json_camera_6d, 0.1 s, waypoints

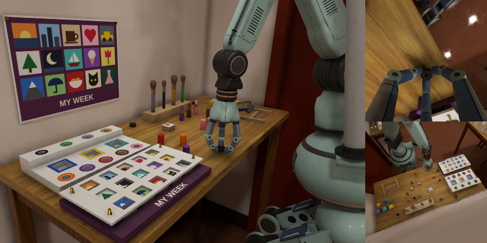R 118 78 838, -5 95 32, -11 31 -94, 20, tips 0 -17 146, 16 10 146, -16 10 146. Base. Camera 370, 4 -94 -33
{"arm": {"position": [0.118, 0.078, 0.838], "rotation": [0.993, 0.082, -0.088, -0.109, 0.312, -0.944], "gripper": 0.020, "thumb": [0.000, -0.017, 0.146], "index": [0.016, 0.010, 0.146], "middle": [-0.016, 0.010, 0.146]}, "base": [0.000, 0.000, 0.000]}

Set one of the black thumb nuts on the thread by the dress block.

{"arm": {"position": [0.109, 0.041, 0.813], "rotation": [0.996, 0.020, 0.091, 0.080, 0.322, -0.943], "gripper": 0.006, "thumb": [0.000, -0.010, 0.143], "index": [0.008, 0.004, 0.142], "middle": [-0.008, 0.004, 0.142]}, "base": [0.000, -0.001, 0.000]}
